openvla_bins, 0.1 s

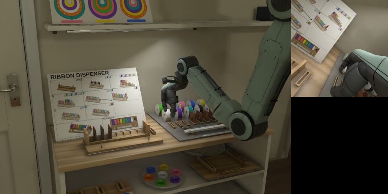R 106 62 1378, -1 96 28, -35 -27 90, 36, tips 19 18 149, 19 94 150, 8 52 90, -13 48 80. Base. Camera 542, 0 -96 -28

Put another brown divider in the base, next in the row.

144 126 137 128 128 128 80 128 128 128 128 128 128 128 128 128 128 128 128 128 128 128
